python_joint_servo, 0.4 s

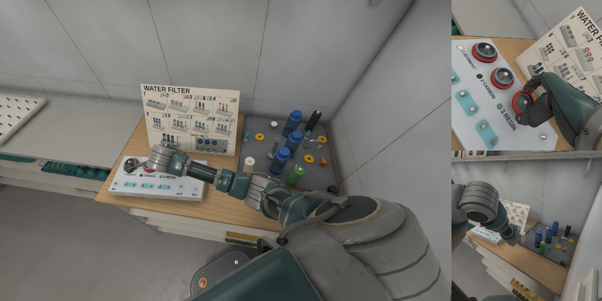R joints 28 11 -47 92 -2 -80 53, 556 15 81, 0 0 -100, 99 -10 0, 56, tips 15 10 124, 24 81 125, 7 82 125, -11 43 56, -22 42 51. Torso joints 816. Base. Head -27 56. Camera 117 -34 725, 50 -25 -83, -45 -89 0
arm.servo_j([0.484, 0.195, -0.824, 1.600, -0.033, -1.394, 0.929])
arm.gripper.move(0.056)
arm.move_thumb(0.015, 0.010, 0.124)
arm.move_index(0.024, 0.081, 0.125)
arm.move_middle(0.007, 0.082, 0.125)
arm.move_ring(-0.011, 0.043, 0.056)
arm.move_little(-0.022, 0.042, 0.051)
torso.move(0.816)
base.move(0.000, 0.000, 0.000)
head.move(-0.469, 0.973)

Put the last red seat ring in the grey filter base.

arm.servo_j([0.473, 0.193, -0.828, 1.580, -0.043, -1.367, 0.937])
arm.gripper.move(0.042)
arm.move_thumb(0.016, 0.020, 0.124)
arm.move_index(0.023, 0.076, 0.124)
arm.move_middle(0.007, 0.078, 0.124)
arm.move_ring(-0.010, 0.043, 0.056)
head.move(-0.468, 0.972)
